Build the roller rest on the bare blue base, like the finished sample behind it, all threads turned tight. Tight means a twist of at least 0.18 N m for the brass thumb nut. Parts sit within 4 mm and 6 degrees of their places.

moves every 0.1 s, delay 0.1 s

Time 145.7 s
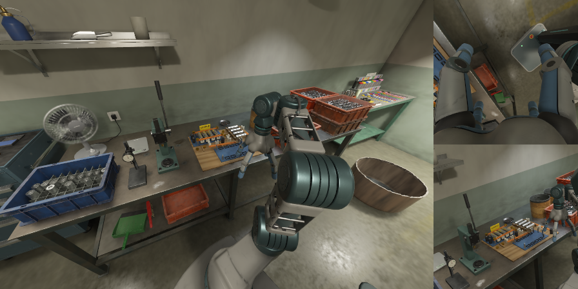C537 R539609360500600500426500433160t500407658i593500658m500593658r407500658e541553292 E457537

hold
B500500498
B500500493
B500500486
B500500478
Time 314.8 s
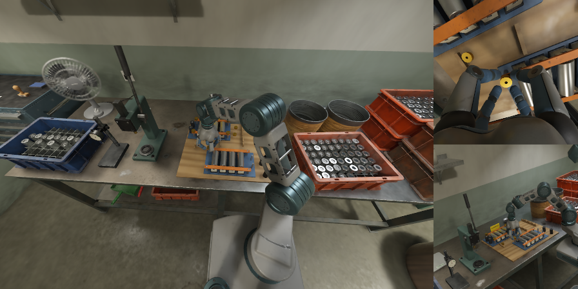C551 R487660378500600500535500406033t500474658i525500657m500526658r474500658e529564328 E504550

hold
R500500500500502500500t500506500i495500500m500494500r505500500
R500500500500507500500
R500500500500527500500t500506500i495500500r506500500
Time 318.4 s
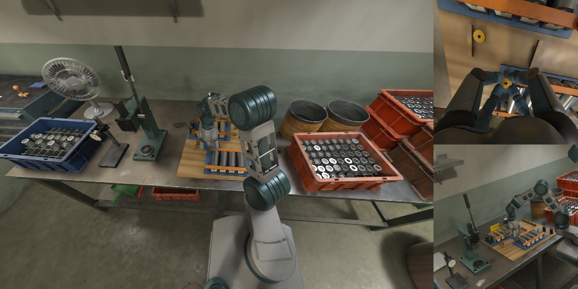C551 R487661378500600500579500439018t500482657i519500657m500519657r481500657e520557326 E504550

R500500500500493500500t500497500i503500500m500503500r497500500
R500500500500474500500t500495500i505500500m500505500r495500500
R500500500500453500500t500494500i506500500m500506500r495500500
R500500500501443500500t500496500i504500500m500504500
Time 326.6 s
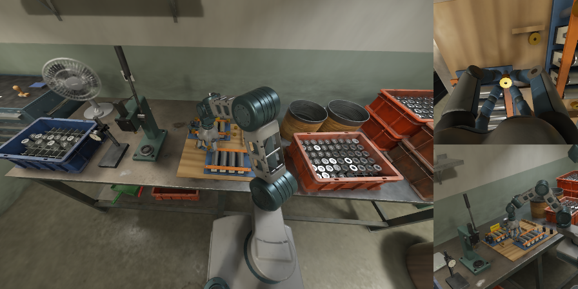C551 R487660378500600500576500565030t500475657i525500657m500525657r475500657e523558327 E504550

R500500500500441500500
R500500500500440500500
R500500500500440500500
R500500500500441500500e506505501
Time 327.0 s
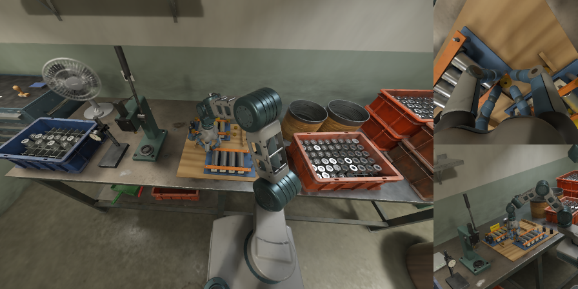C551 R487660378500600500499500600031t500475657i525500657m500525657r475500657e525559327 E504550

R500500500500441500500
R501500500500441500500
R500500500500440500500
R499500500501440500500
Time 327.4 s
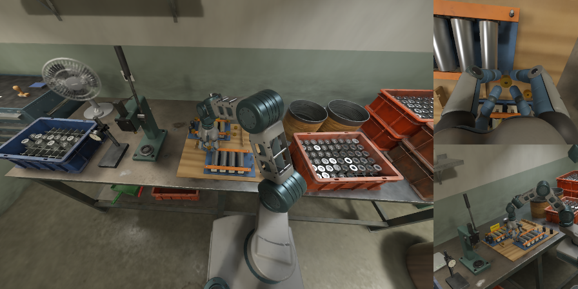C551 R487660378500600500416500554031t500475657i525500657m500525657r475500657e527561328 E504550

R500500500501441500500
R501500500500441500500
R500500500500440499500
R500500500500441500500
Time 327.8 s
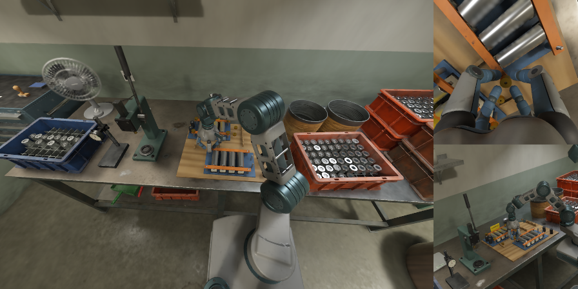C551 R487660378500600500405500470031t500475657i525500657m500525657r475500657e527562328 E504550

R500499499500441500500
R500500500500440500500
R500500500500440500500
R500500500500441500500
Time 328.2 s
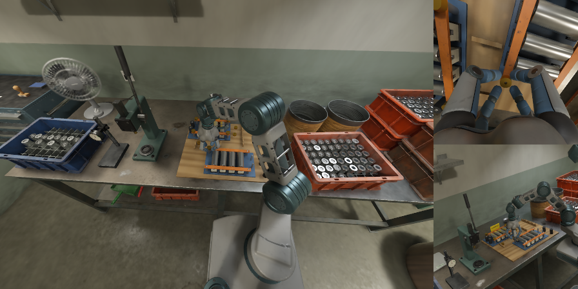C551 R487660378500600500462499407031t500475657i525500657m500525657r475500657e528563328 E504550

R500500500501441500500
R500500500501445500500
R500499500500465500500
R500499500500487500500
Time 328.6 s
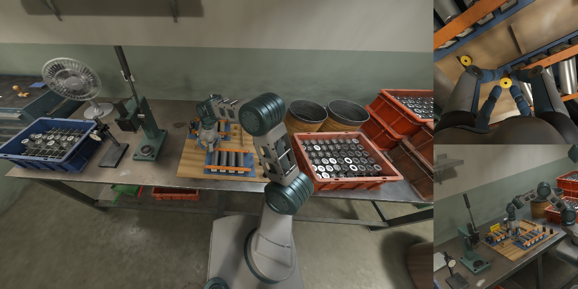C551 R487660378500600500533500406031t500475657i525500657m500525657r475500657e529563328 E504550

hold
R500500500500500500500
hold
Rt500504500i496500500m500496500r505500500
R500501500500502500500
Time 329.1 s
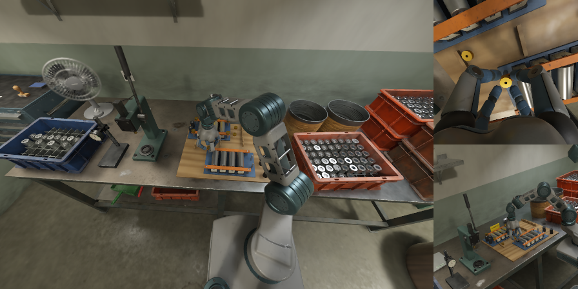C551 R487660378500600500535500406031t500475657i525500657m500525657r475500657e529563328 E504550

R500501500500507500500t500504500i496500500
R500501500500527500500t500504500i496500500m500496500r505500500e502503500
R500500500500547500500t500504500i496500500m500496500r505500500
R501500499500557500500t500504500i501500500m500501500r505500500
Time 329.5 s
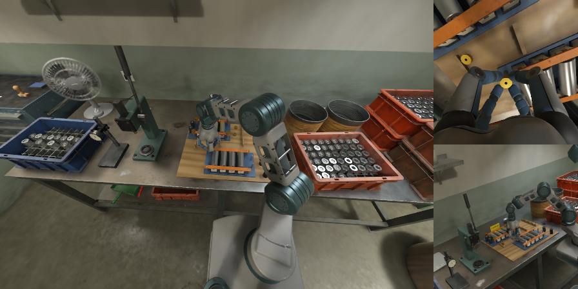C551 R487661378500600500509500400022t500480657i521500658m500521657r480500658e529564328 E504550

R500500500500560500500t500502499i496500498m500496498r505500497
R501500500500560500500t500508495i487500493m500487493r513500492
R501500499500560500500t500513493i478500489m500479489r521500488
R500500499500560500500t500514492i478500488m500478488r522500487
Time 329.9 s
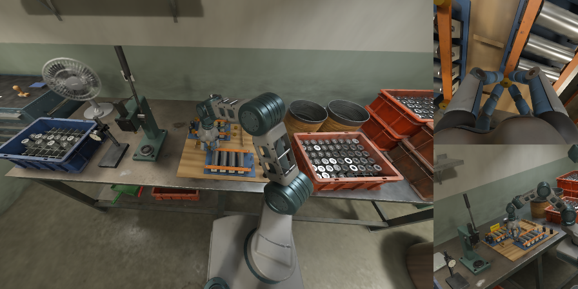C551 R487661378500600500438500422020t500481657i520500657m500520657r481500657e528563328 E504550

R500499500500560500500t500513493m500479489
R500499500500559500500m500480489
R500499500500559500500r521500488
R500499500500560501500
